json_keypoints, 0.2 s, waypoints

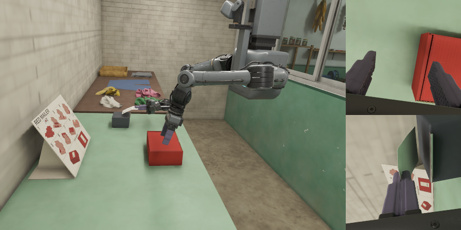R 639 -330 124, 100 9 -4, -4 1 -100, 0. L 607 285 178, 29 -5 -96, -16 -99 0, 78. Base. Camera 896 1274 643, -29 -90 -32, -96 28 7
{"right": {"points": [519.3, -340.9, 128.5, 639.1, -330.2, 134.2, 638.4, -330.0, 113.9]}, "left": {"points": [572.1, 290.6, 292.3, 598.8, 236.1, 177.8, 614.8, 333.1, 177.5]}, "base": [0.0, 0.0, 0.000]}

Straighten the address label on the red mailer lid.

{"right": {"points": [497.5, -324.9, 160.5, 617.3, -314.0, 166.1, 616.6, -313.8, 146.1]}, "left": {"points": [578.4, 279.7, 288.8, 601.0, 229.4, 173.0, 615.3, 319.1, 172.5]}, "base": [0.3, -0.1, 0.000]}
